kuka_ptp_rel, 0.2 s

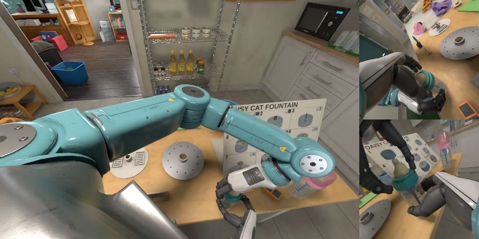R joints -25 -1 -28 115 -21 -18 80, 348 17 55, 41 80 -44, 89 -45 -1, 50, tips 15 12 124, 21 77 125, 4 78 125. L joints 83 0 -94 82 -76 111 47, 346 21 138, -1 0 -100, 78 -62 -1, 67, tips 15 -5 125, 24 -87 125, 6 -88 125. Torso joints 320. Base. Head 40 45. Camera 126 52 598, 54 45 -71, 64 -76 0

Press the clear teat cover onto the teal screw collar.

R: PTP_REL {A1 0.60, A2 -0.47, A3 0.96, A4 -3.69, A5 0.19, A6 2.49, A7 0.30}
R: GRIP(35.2)
L: PTP_REL {A1 -0.40, A2 -0.23, A3 -0.25, A4 -1.27, A5 -0.10, A6 0.04, A7 -1.16}
L: GRIP(67.4)
SET_torso({t1 14.6})
